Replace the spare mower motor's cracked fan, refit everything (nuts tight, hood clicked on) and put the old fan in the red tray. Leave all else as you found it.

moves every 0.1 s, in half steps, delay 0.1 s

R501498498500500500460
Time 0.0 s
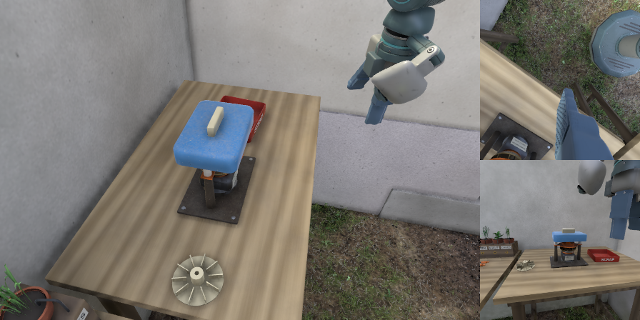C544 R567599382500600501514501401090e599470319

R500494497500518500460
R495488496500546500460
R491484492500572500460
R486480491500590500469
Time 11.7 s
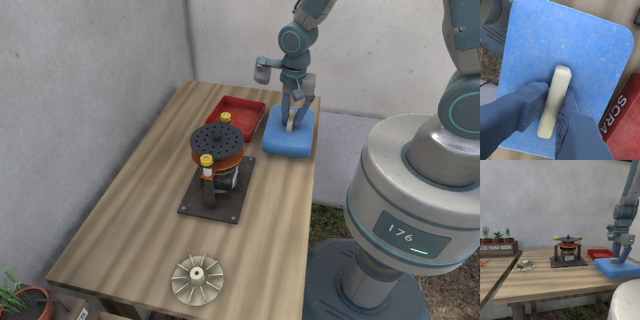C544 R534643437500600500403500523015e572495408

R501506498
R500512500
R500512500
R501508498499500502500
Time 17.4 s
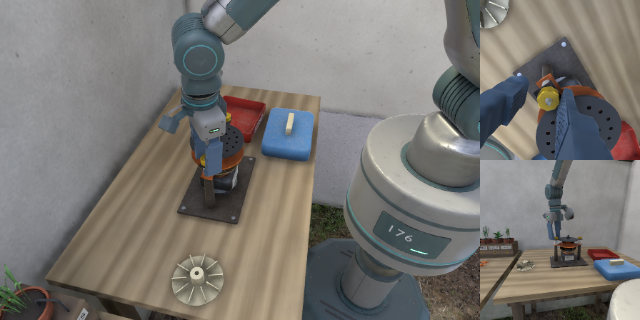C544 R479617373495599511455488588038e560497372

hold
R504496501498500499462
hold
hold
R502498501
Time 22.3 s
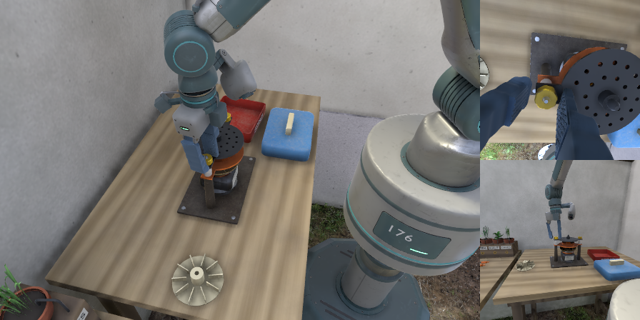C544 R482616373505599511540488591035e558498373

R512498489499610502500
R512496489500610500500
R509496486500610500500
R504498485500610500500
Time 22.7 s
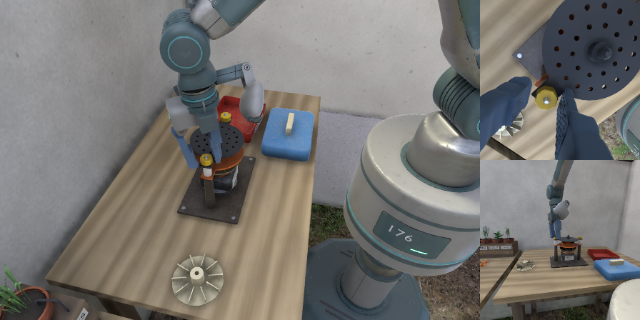C544 R484616371510599504594489533035e557499374

R501498486500608500500
R499498486499608502500
R496496486500610503500
R493496489502610501500
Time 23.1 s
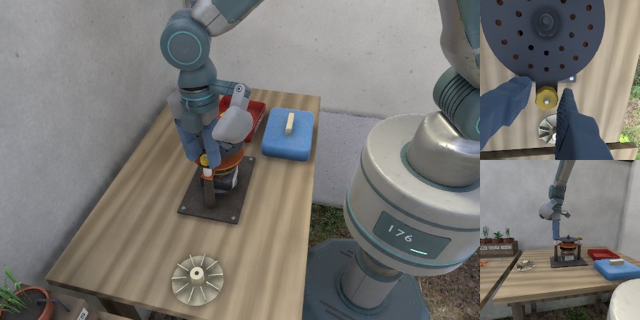C544 R484616367509599494582490444035e557498375

R489498491502610501500
R488498496500610500500
R488498498500608500500
R489498501502608501500
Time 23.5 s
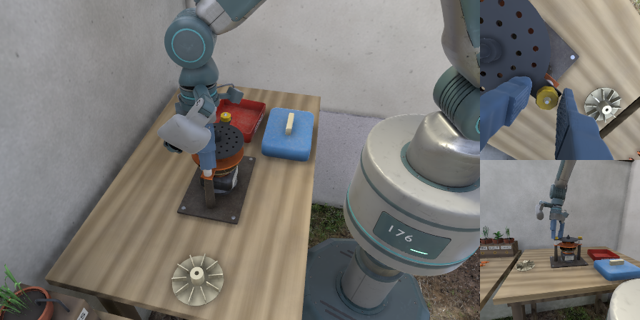C544 R481616366502600490513490401035e559497375

R487498503503610500500
R489496507503610500500
R490496510503610500500
R493496512502610501500
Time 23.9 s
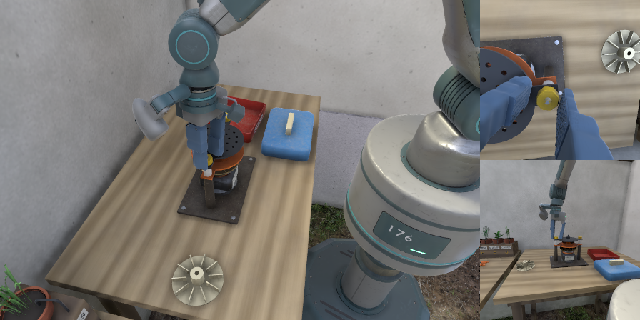C544 R478616367495600493436492423035e560497375

R496498512502610501500
R499498514501610498500
R500498516501610498500
R503498515501610498500
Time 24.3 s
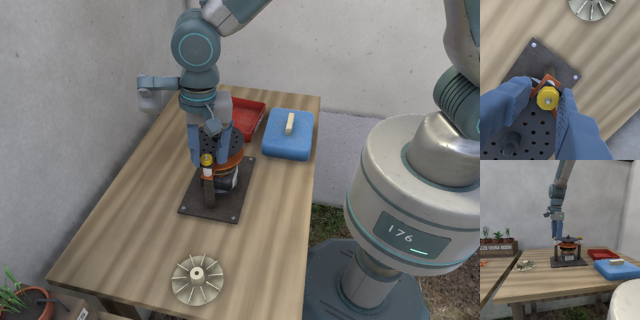C544 R477616369493600499400493496035e560497374

R507496513501608498500
R510496513501608498500
R511498512501606498500
R513498506501586498500
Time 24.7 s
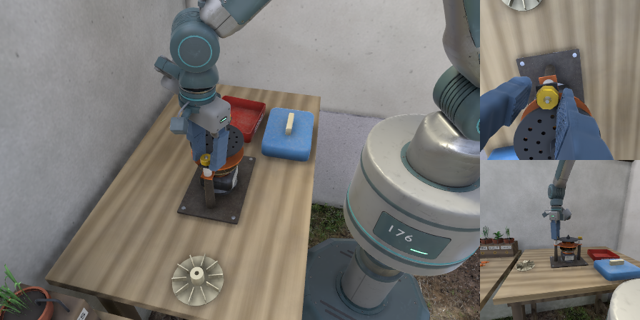C544 R478616372495600504429493570035e560497374

R512498502500558500500
R508498499500530500500
hold
hold
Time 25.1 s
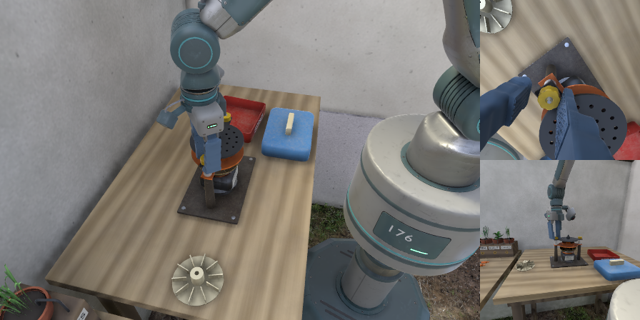C544 R479617373497600506459494591035e559497374

R503496500500500500465
hold
hold
hold
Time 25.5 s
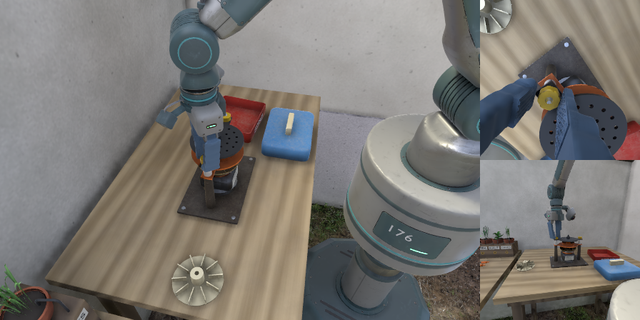C544 R479617373498600506460494591025e559497374

hold
hold
R502496501500494500500
R500496500500470500500
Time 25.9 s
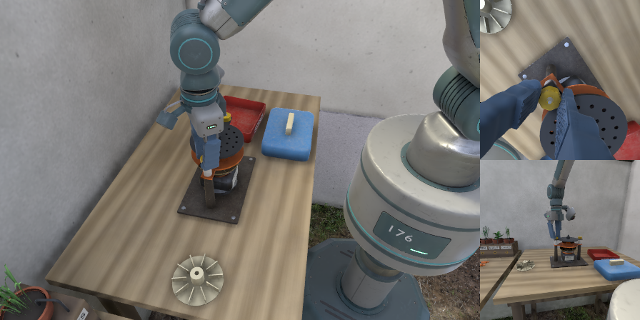C544 R479617372497600506459493591024e559497374

R497496497499442502500
R497496495499414502500
R495496491499396502500
R496496489497388500500
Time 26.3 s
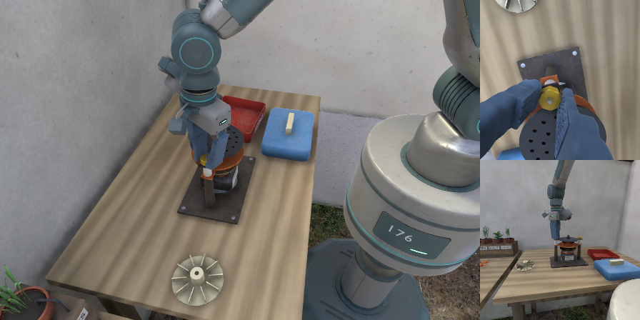C544 R478617371495600504420493560024e560497374

R499496489497386500500
R503496487498384499500
R506496487500384500500
R507496488497386500500
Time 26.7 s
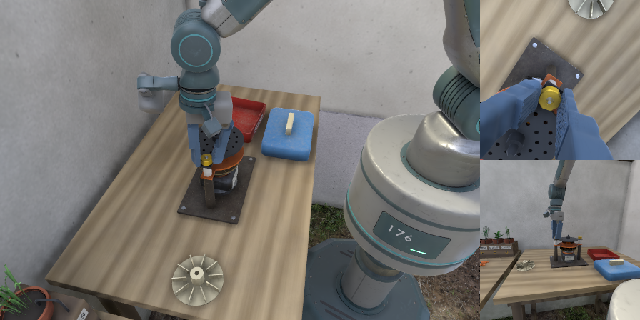C544 R477616369493600499403493478024e560497374

R510496488497386500500
R513496490497386500500
R515496491497386500500
R517496495497386500500
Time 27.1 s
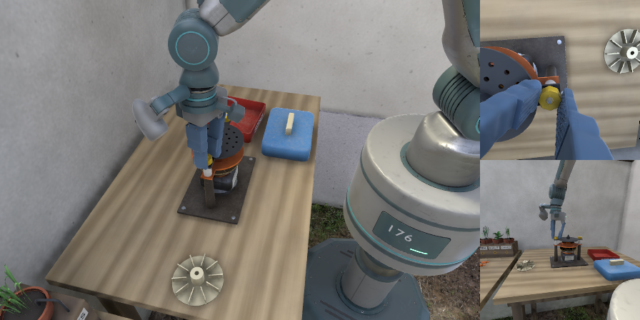C544 R479616367497600494453494412024e560497375

R517496498497386500500
R517496501497386500500
R517496504497384500500
R516496505497384500500
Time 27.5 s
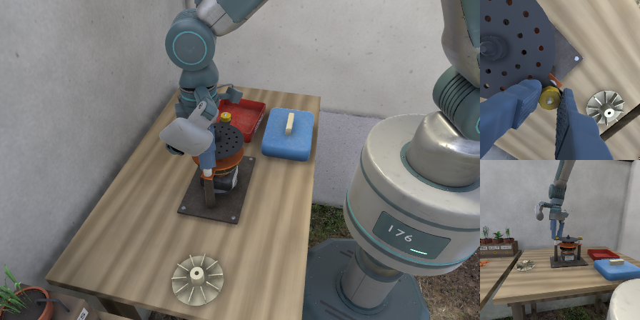C544 R482616367502600494537494407024e559497375

R514496509498386499500
R512496510498386499500
R510496513498386499500
R507496513498386499500
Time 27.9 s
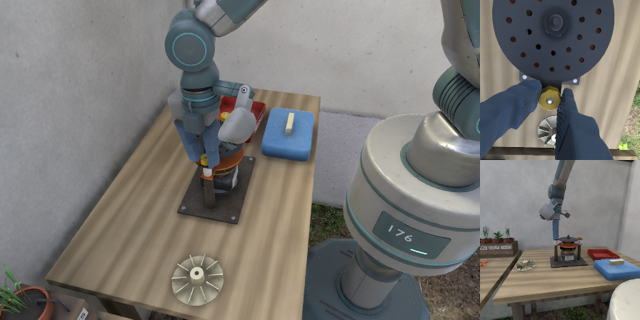C544 R483616368506600497591494459024e559497374

R504496514498386499500
R501496514500386500500
R499496514500386500500
R496496512500384500500
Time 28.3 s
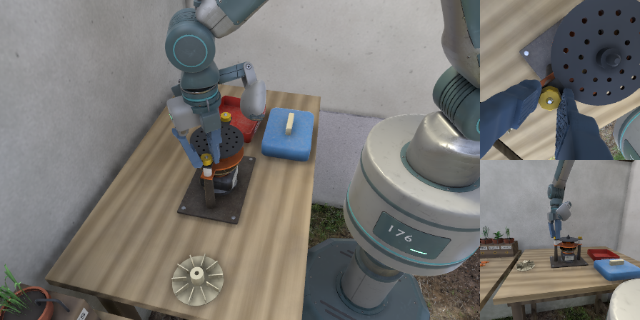C544 R483616371506600502590494542024e559498374

R494496511500388500500
R494496508502404501500
R496496505502428501500
R497496503500460500500
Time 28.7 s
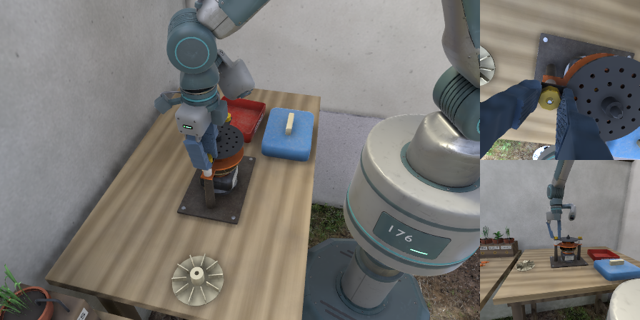C544 R481616372502600506525493597024e559497374

R500496503500486500500
hold
hold
R503496503502500501510
hold
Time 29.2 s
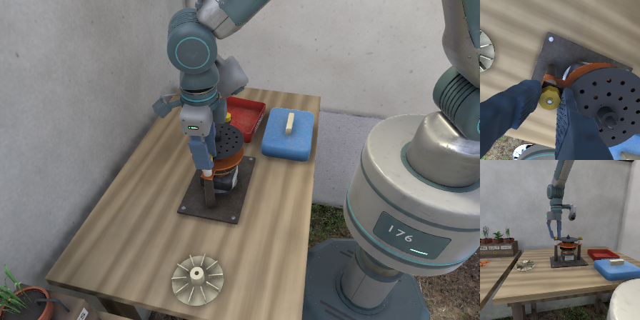C544 R481616373502600507514493599024e559497374

R503496503500502500500
hold
R503498500500512500500
R507498501500534500500
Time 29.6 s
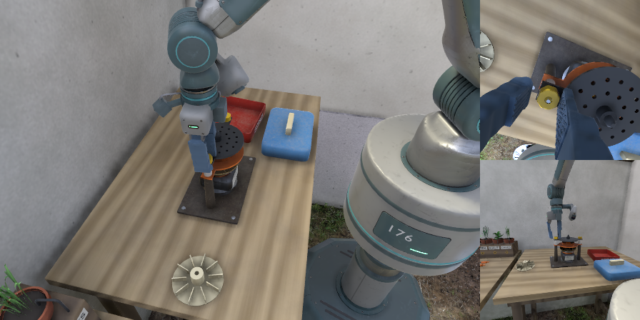C544 R481616373502600507515493599034e559497374

R512498502502562501500
R514498499502594501500
R515496491500612500500
R513496487500616500500
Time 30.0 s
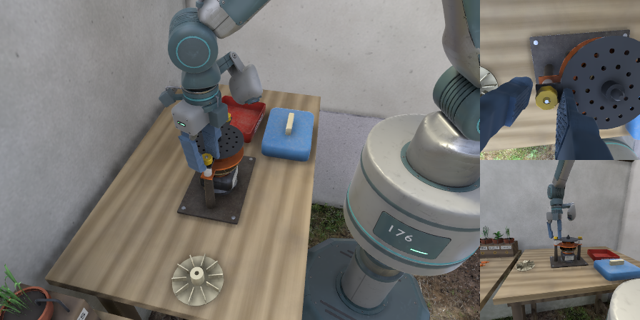C544 R483616373504600506556493582034e559497374

R510498488500618500500
R507498485500618500500
R504498485500618500500
R500498484500618500500
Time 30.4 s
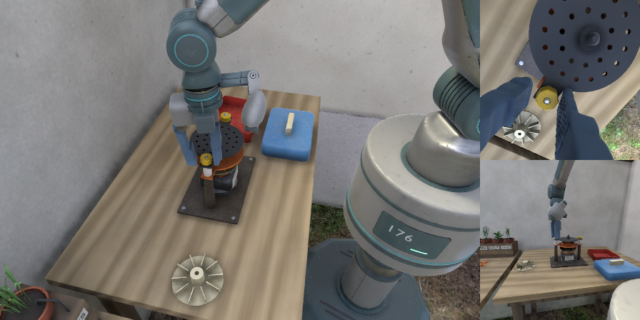C544 R484616369507600500600493497034e559497374

R497498487502618501500
R494496488502616501500
R490496490500616503500
R488498493500618503500
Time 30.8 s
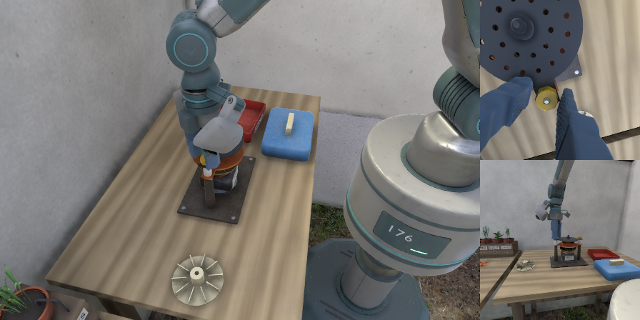C544 R483616366504600496561494421034e559497374

R490498497500618500500
R487498500500618500500
R487496503502618501500
R489496507502618501500
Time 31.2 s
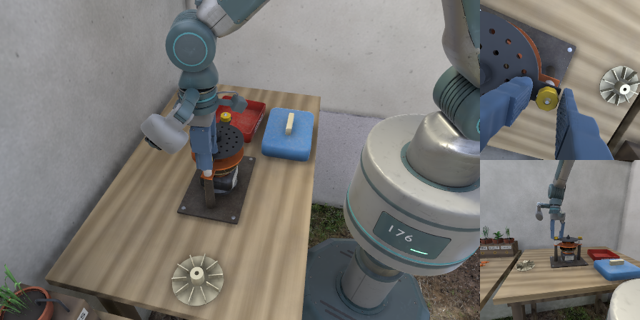C544 R480616366499600495476495403034e559497374

R490498510502618501500
R493498512501616498500
R494498513501616498500
R497498516502618501500
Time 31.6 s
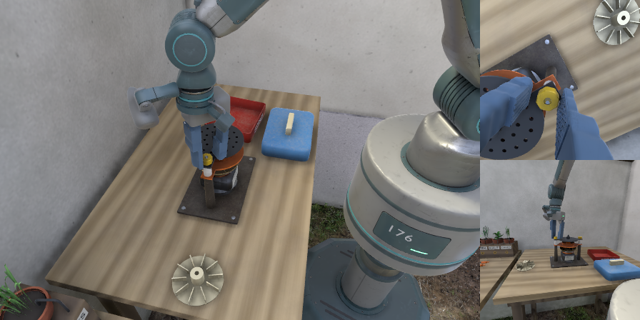C544 R477616368496600498410496457034e559498374

R502496517502618501500
R506496515501618498500
R509498515501618498500
R510498513503618500500
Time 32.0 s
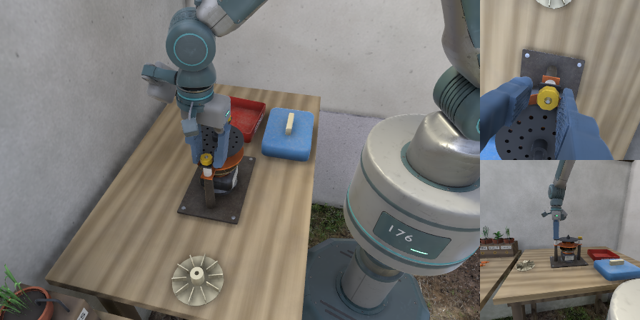C544 R477616371496600501410496544034e559497374

R512498510501602498500
R513498503500576500500
R510498500500548500500
R506496499500520500500
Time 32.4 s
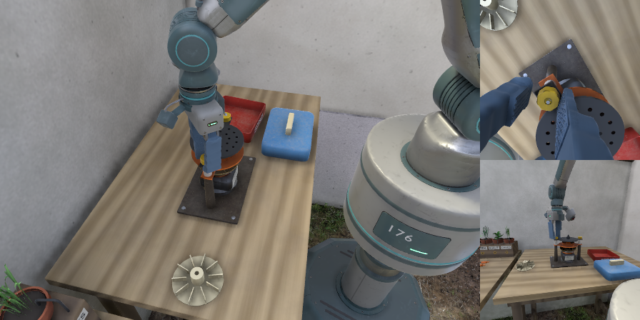C544 R479617373498600504458496591034e559497375

hold
hold
R504496501500500500466
hold
hold
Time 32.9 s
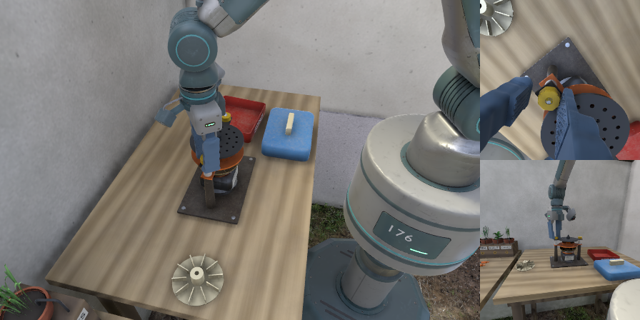C544 R479617373499600504462496592034e559497374

R503498500
hold
hold
R500498500500484500500
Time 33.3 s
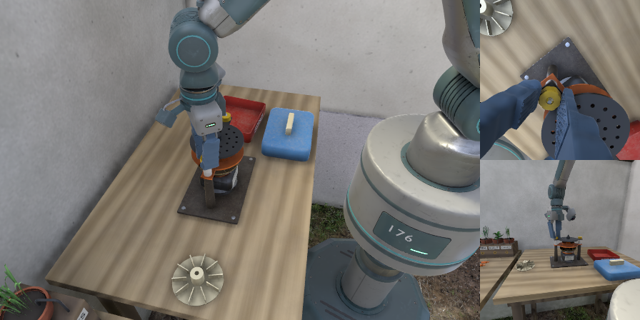C544 R480616372498600504462495592024e559497374

R498498499500456500500
R495498496500428500500
R495498493498404499500
R495498491497390500500
